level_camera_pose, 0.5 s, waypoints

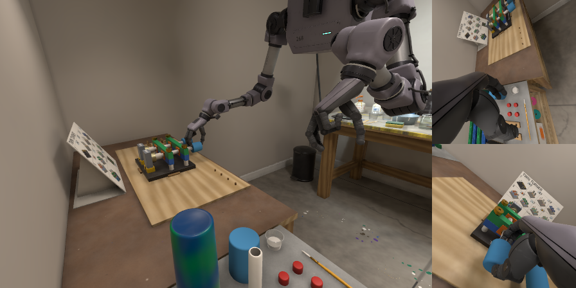R -127 353 1065, -7 100 -4, -85 -9 -53, 49, tips 15 15 124, 23 79 126, 5 79 125, -12 43 56, -28 40 50. L 279 168 459, 17 93 -34, 87 -30 -40, 65, tips 15 -7 125, 24 -86 125, 5 -87 125, -11 -40 66, -27 -37 60. Base. Camera 466, -2 32 95, 100 5 0
R468588516493600496415491447049t500500500i500500500m500500500r500500500l500500500 L570542365517593466587470460065t500500500i500500500m500500500r500500500l500500500 B500500500

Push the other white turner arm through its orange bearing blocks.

R467588515492600496415491447034t503531492i499485497m500485496l500499501 L569542365517592466587469461065m500499500r500500499 B500499500
